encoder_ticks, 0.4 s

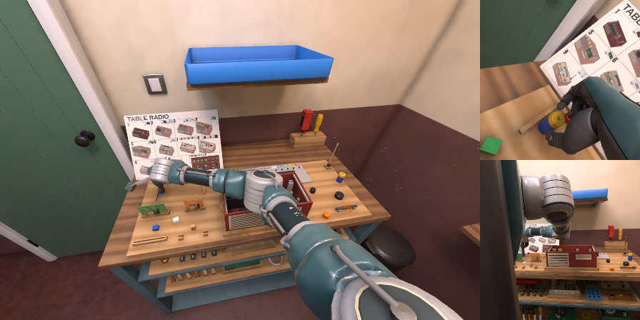R joints 65 18 -73 65 32 -51 48, 739 -10 64, 18 2 -98, 97 15 18, 23, tips 15 21 124, 15 73 125, 6 44 74, -10 40 66, -22 39 59. Torso joints 717. Base. Head -31 40. Camera 128 -46 628, 66 -39 -64, -51 -86 0
2788,2256,1212,2792,2407,1467,2598,23,15,21,124,15,73,125,6,44,74,-10,40,66,-22,39,59,717,0,0,2048,1701,2501

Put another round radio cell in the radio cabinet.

2787,2256,1212,2793,2407,1467,2599,14,15,27,124,15,68,125,6,44,74,-10,40,65,-22,39,58,717,0,0,2048,1701,2501
